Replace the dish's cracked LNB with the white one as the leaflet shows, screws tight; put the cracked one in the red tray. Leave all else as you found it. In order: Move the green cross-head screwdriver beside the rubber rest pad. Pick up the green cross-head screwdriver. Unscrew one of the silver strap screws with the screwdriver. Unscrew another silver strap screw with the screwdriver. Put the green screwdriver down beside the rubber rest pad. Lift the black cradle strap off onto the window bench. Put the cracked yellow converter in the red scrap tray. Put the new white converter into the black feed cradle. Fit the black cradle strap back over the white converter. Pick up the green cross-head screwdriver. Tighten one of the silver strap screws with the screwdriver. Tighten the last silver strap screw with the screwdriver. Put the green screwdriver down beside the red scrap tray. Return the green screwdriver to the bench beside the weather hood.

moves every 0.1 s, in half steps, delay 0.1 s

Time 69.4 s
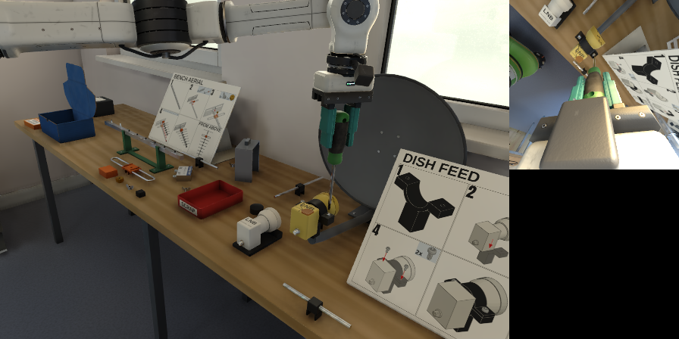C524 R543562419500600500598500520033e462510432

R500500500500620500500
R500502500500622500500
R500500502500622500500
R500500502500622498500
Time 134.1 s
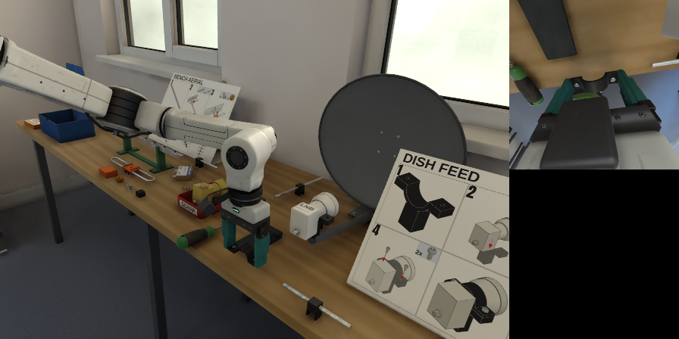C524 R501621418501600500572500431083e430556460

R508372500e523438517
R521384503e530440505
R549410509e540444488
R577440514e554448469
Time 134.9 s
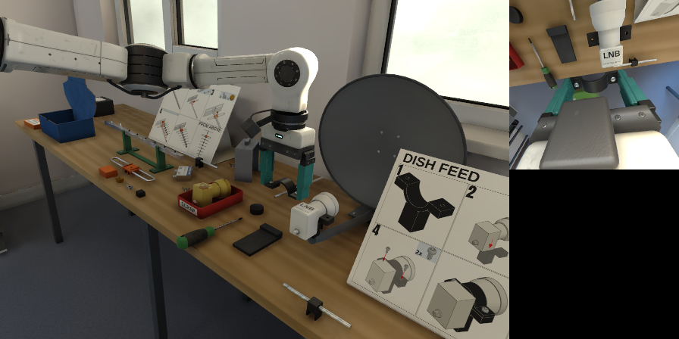C524 R523587422499600500572501431083e448533454

R559518513
R532516507
R514512505
hold
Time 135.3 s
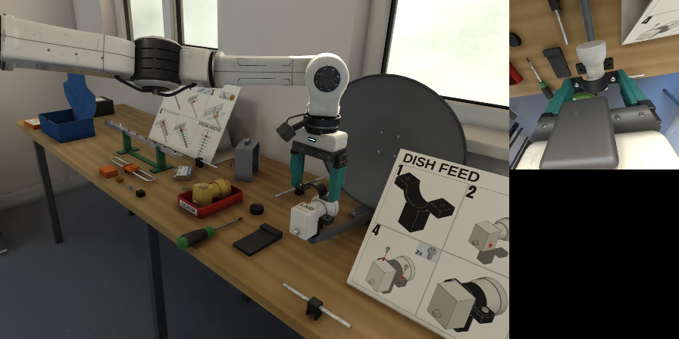C524 R536590424499600500572500431083e456529442

hold
hold
R498510500
R500522500
R500528500
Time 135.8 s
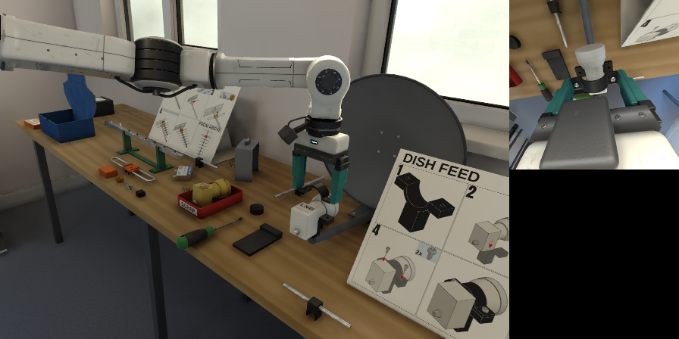C524 R537591425500600500572500430083e456530441

R500528500
R500526500
R500522500
R500516500
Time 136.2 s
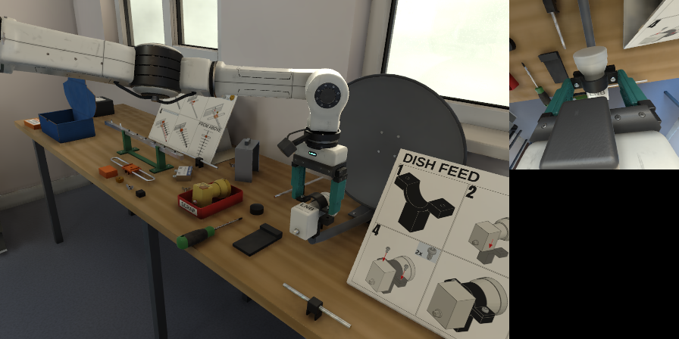C524 R537597425500600500572500430083e456533440

R500512500
R500508500
R500504500500500500511
R500502500
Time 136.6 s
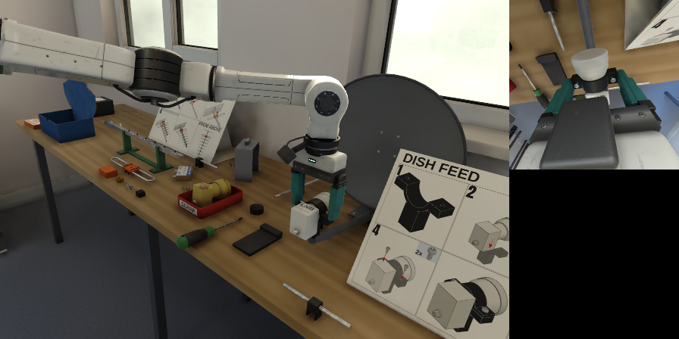C524 R537600425500600500572500430083e456534439

hold
hold
hold
hold
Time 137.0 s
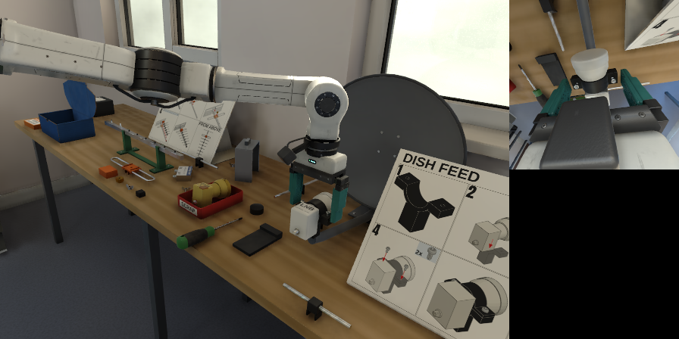C524 R537601425500600500572500430094e456534439

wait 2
R498472500
R494444499500500500466
R479430505e484474543
R457438508
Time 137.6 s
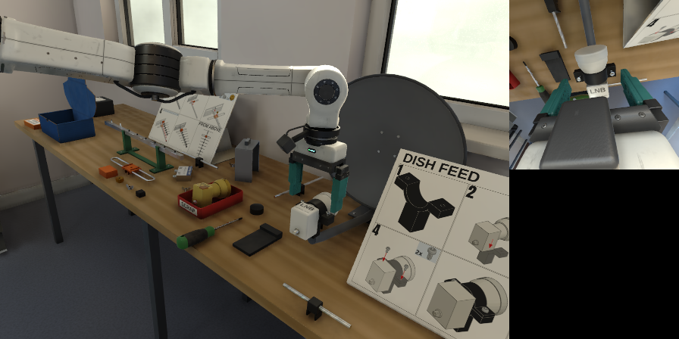C524 R536593425500600500572500430094e456532441

R428454517
R406468520
R385486527e415526592
R371496529e404530589
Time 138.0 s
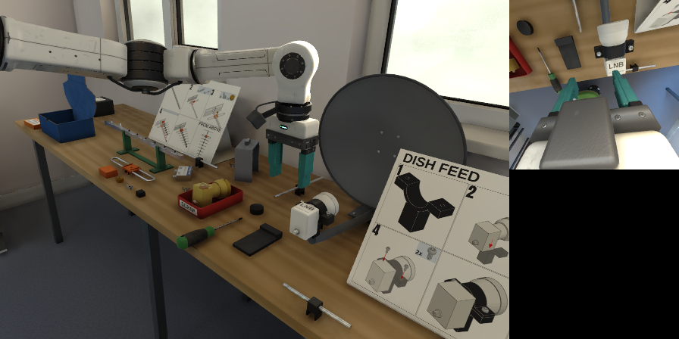C524 R523584428501600500572500430066e445532457

R365502530500500502500e398532580
R365502530e396516574
R367502530e397500568
R371508527e396506556
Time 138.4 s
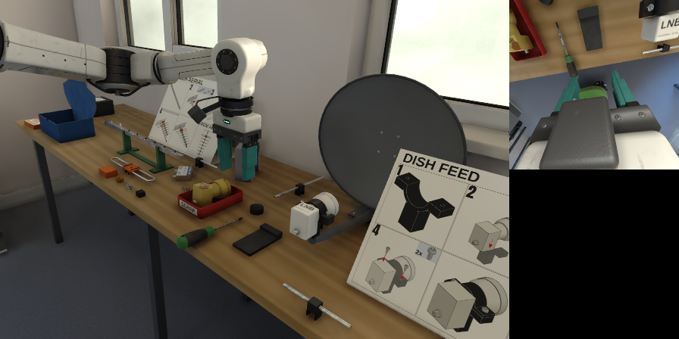C524 R492584435501600501572500431060e424537475

R390526522e403520540
R412546519
R441564512
R466570506
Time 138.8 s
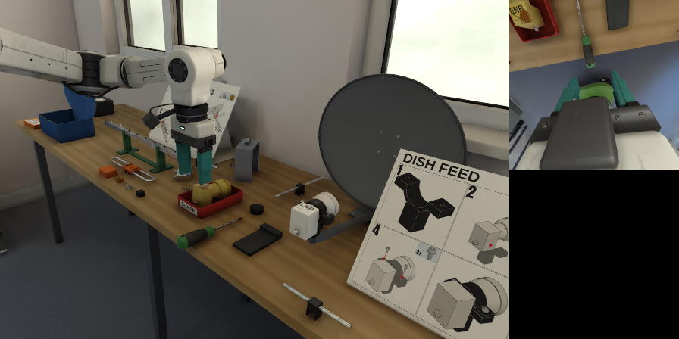C524 R471591440501600500572500430060e403541484

R486558501
R496542501
R500522500
hold
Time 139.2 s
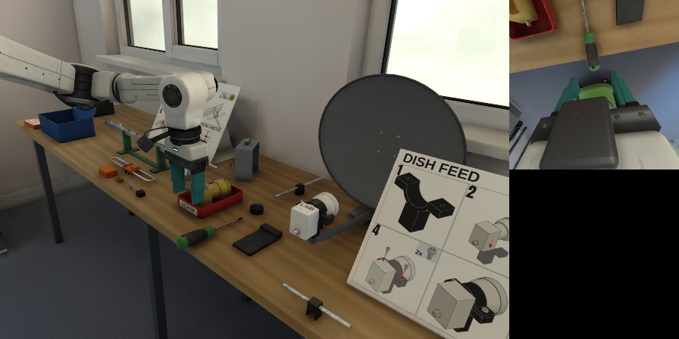C524 R468602440500600500572500430060e397548483

hold
hold
R506512507520500481500
R509526512540500462500e481498507
R511532514550500451500e481502505
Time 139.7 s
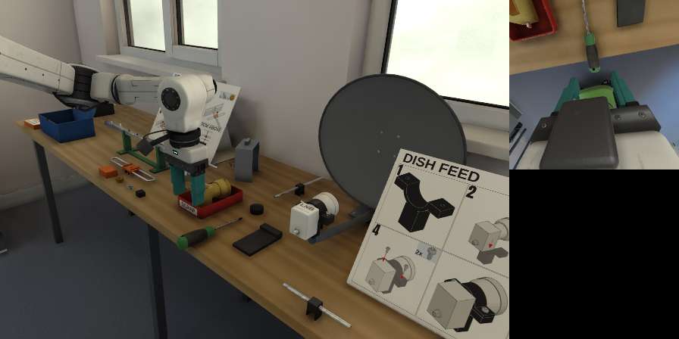C524 R469604441505600506572500431060e396549483

R512530516555500448500e494500501
R512528516557500445500e505506495
R511526514555502446500e513522485
R511528510555502446500e521538476
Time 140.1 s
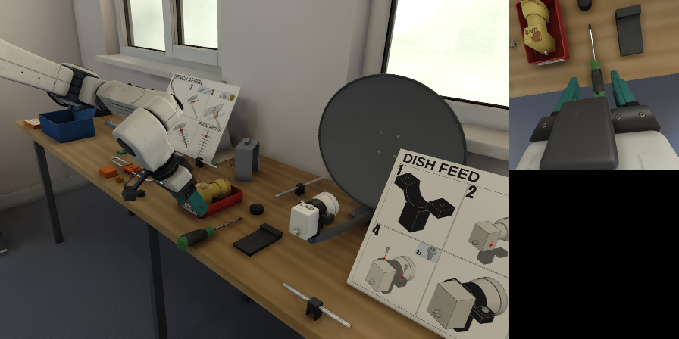C524 R471611444540582542572501431060e395549483

R508532508555500448500e529548466
R506536507551500449500e524562455
R503546505548500452500e499584445
R500556502544500459500e472600435
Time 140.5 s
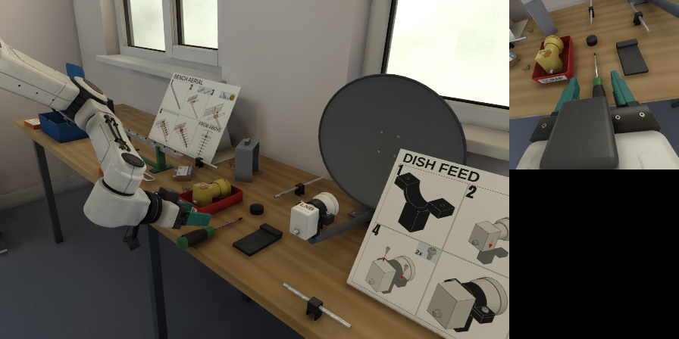C524 R473617446564540566572500430060e399559476

R500554498532500470500e463586439
R498546499519500483500e466562453
R498532500509500494500e474538469
R498520500501500498460e481522482
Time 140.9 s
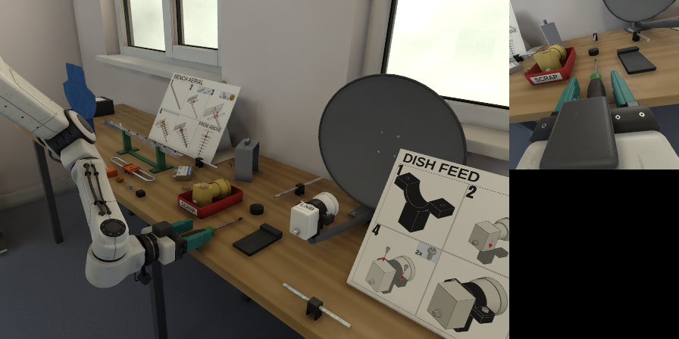C524 R473628446570508571571500430060e393576465

R498510500500500500460e490510492
R500504500500500500460
R500500500
R499500502500498502460
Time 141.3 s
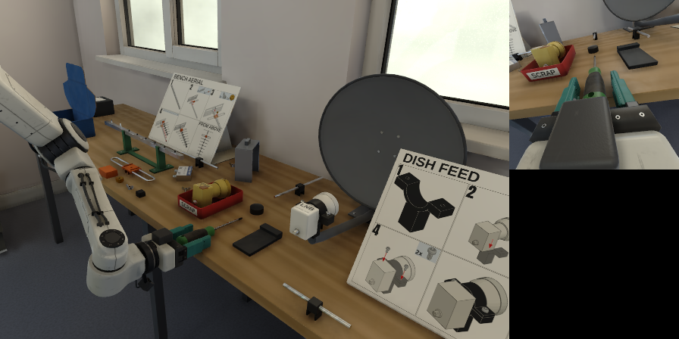C524 R474631446570507571571499430055e390579462

R499500502500500502460
R499500502500500500463
hold
hold
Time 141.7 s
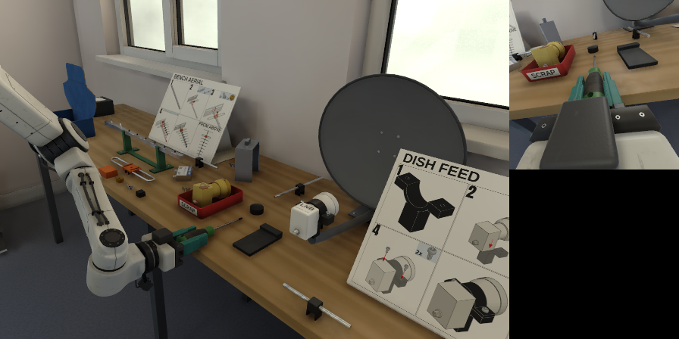C524 R473631446570507571571500430033e390579462

hold
R497478497495500505500e473500507
R497452495488500511500e459492516
R498424492479498513500e464476529
R498408490469496518500e475468535
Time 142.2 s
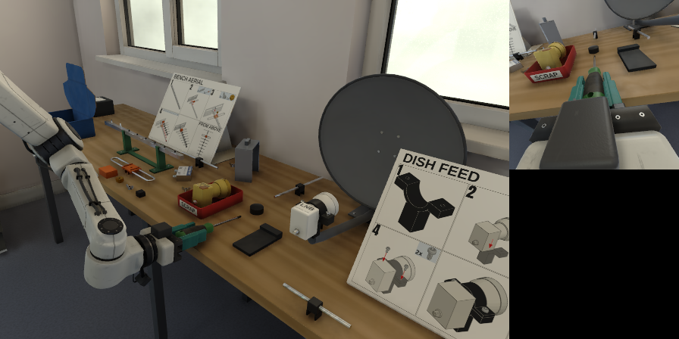C524 R473626446569513571572500430033e386578464

R499394488460496522500e479472532
R502386489454494523500e486482520
R506384492454494523500e503494505
R509390496455492525500e542480511
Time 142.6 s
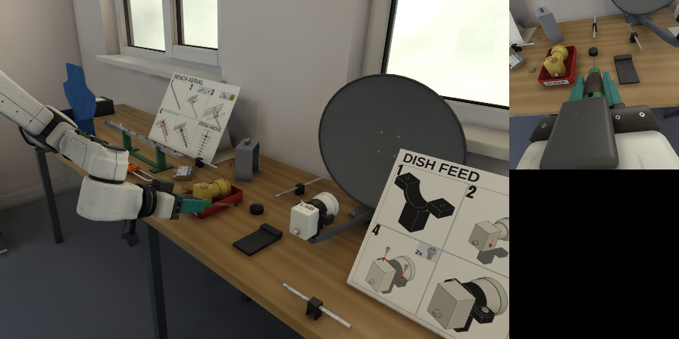C524 R473605444562543565575492434033e381573470

R514396499454488523500e580452524
R523398501454484523500e601426534
R535400502452478522500e608402538
R548400503451470518500e605380535
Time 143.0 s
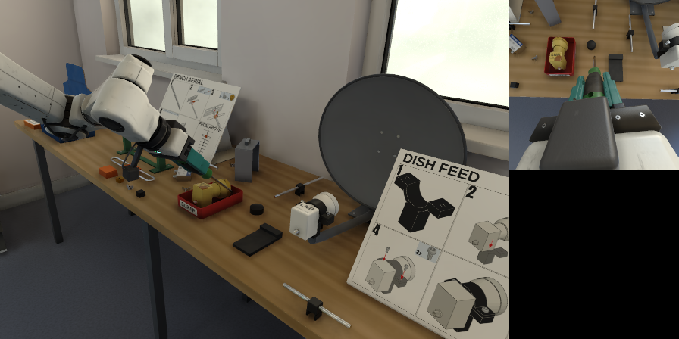C524 R475582444547573550582485444033e395564474

R560398502448460516500e600372523
R572398501448452516500e593368511
R581408495452444515500e587370496
R588420489458436512500e578374483
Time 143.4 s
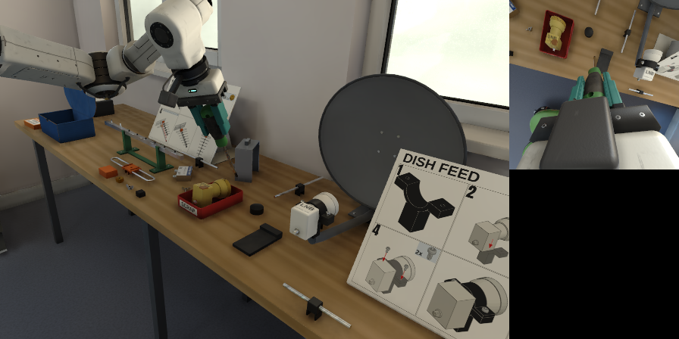C524 R487561444525592528595482475033e416538480

R594440482465430508500e573384470
R598456472471424507500e576392455
R603470465479420505500
R604478461484418502500
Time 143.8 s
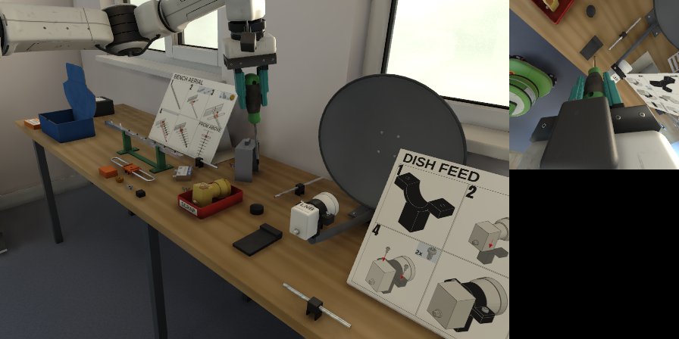C524 R506548440507599510595490529033e433513473

R594486463488426503500e573456419
R579488469491436504500e561456422
R558490478494452501500e545476438
R539498484496468501500
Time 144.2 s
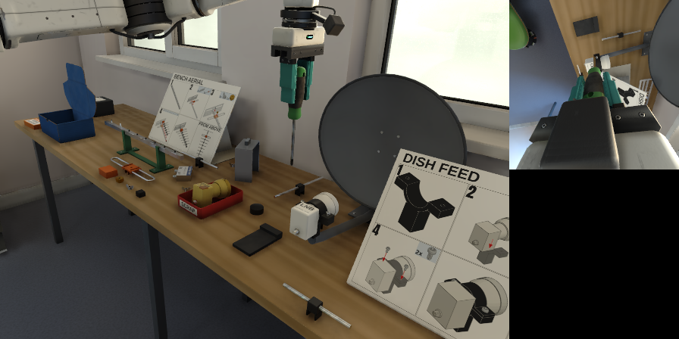C524 R526543433501600501567498574033e449503456

R519500493500484500500
hold
hold
hold
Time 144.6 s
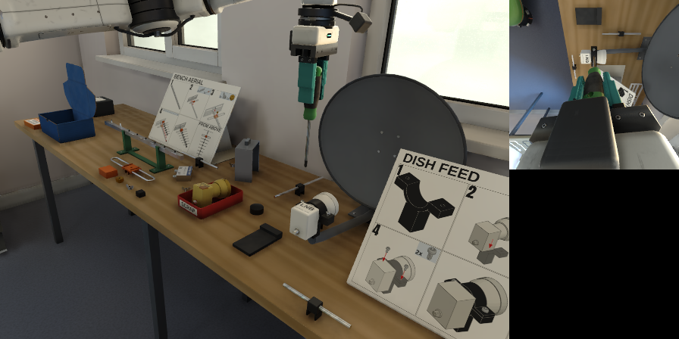C524 R531543430500600500555500583033e453502450

R500522500
R500546500
R502564500500498500500
R502566500
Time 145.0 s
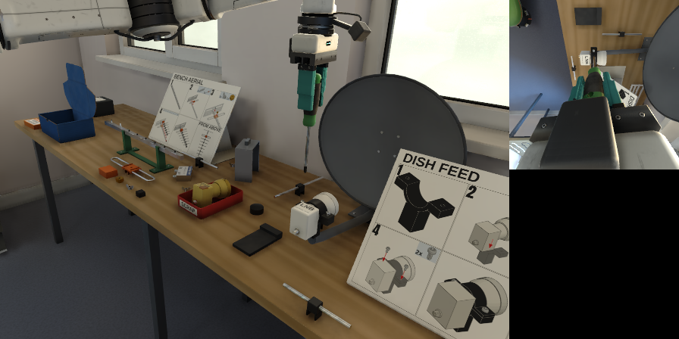C524 R531548430500600500555500583033e453505450

R500558498
R498544499
R500526500
R500514500
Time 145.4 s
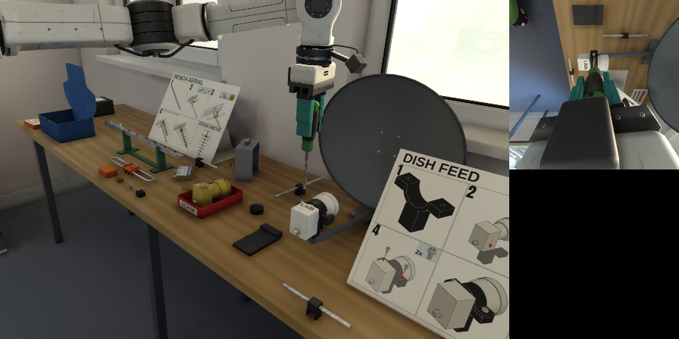C524 R531560430500600500555500584033e452513451

hold
hold
R500498500
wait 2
R500506500
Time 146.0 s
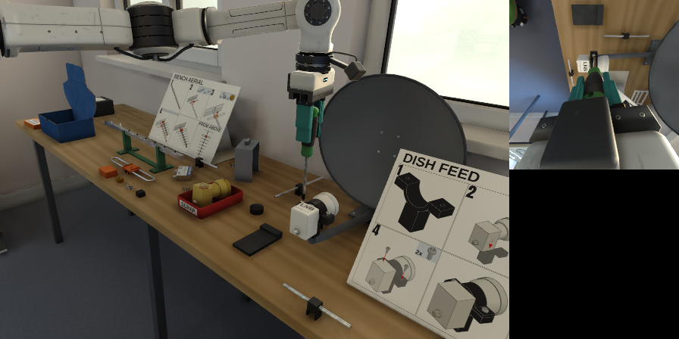C524 R531562430500600500555500584033e452514451

R500512500500506502500
R498510499500546502500e500496500
R498510499498590500500e500494502
R496510501498614500500
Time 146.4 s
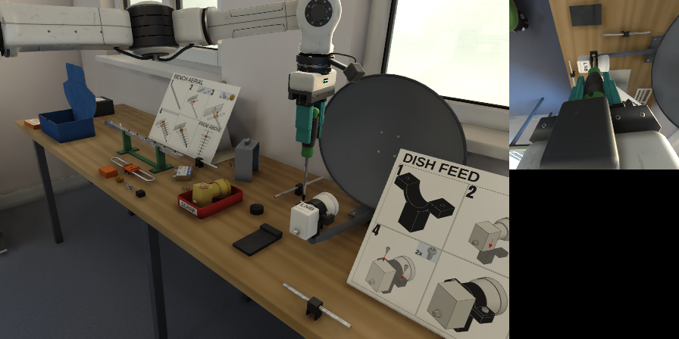C524 R532563430500600501565499576033e452513451

R496510501500618502500
R498510500500618502500
R499510502500618502500e500498500
R499510502500618502500
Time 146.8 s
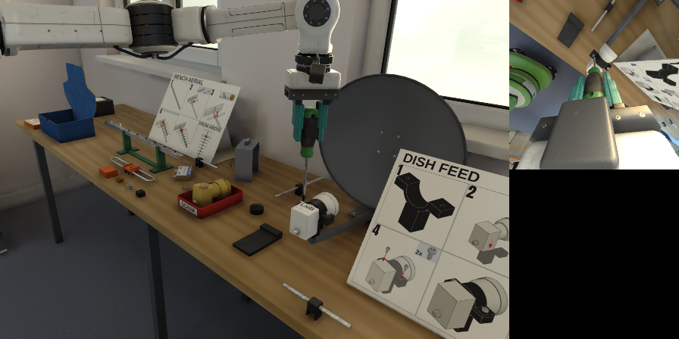C524 R531563430500600500600500502033e452513452

R499510502500618500500
R499510502500620500500
R499510502500620500500e499498502
R500510502500618500500
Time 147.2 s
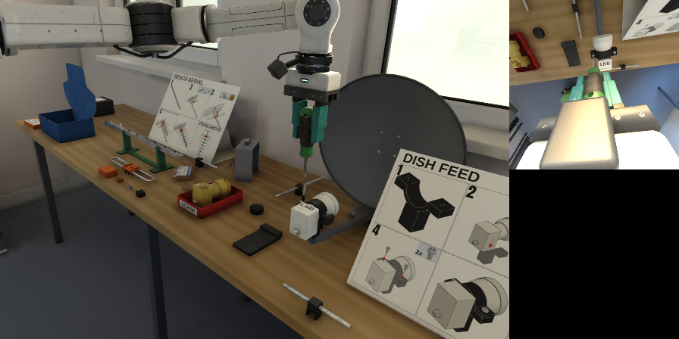C524 R531563431500600499566500425033e452513452

R500510502502618500500
R500510502502618500500
R500510502500618500500e499500502
R502510501500618500500e500498500
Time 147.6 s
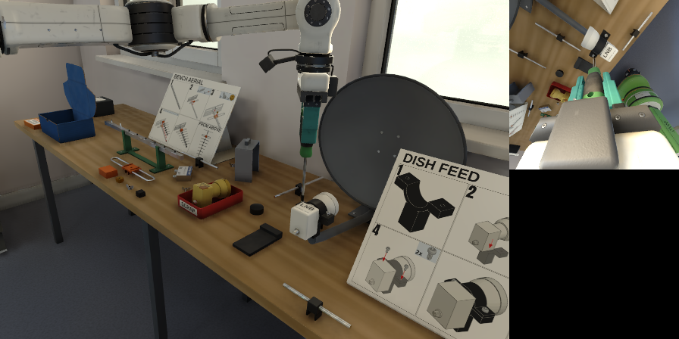C524 R531563431499600500487500401033e452512452

R502510501500618498500
R502510500500618498500
R500510500500618498500e500502502
R502510500500620498500e500498502
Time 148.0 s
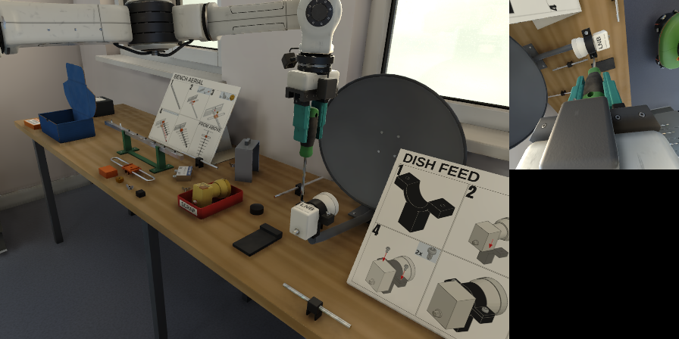C524 R531563431499600499416499445033e452511451

R502510500500620498500e499504502
R502510500500618498500e500504502
R501510498500618498500e499506502
R500510498500618498500e499504504
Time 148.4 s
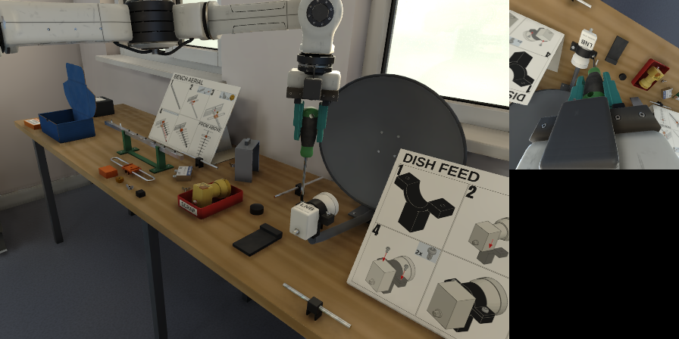C524 R532563431499600500404499528033e453510451

R500510498498618499500e499506504
R500510500498618499500e497502505
R500510498498612499500
R500510498498572499500
